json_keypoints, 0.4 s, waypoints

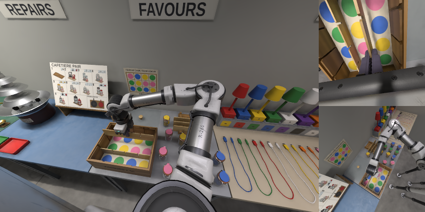R 517 301 893, 0 -1 -100, 99 17 0, 3. Base. Camera 249 26 1414, 70 23 -67, 31 -95 0
{"arm": {"points": [516.2, 302.0, 1012.8, 505.1, 298.9, 892.8, 528.2, 302.8, 892.8]}, "base": [0.0, 0.0, 0.000]}

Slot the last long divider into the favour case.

{"arm": {"points": [516.4, 301.5, 967.1, 506.7, 298.9, 847.1, 526.9, 302.3, 847.2]}, "base": [-0.1, 0.0, 0.000]}
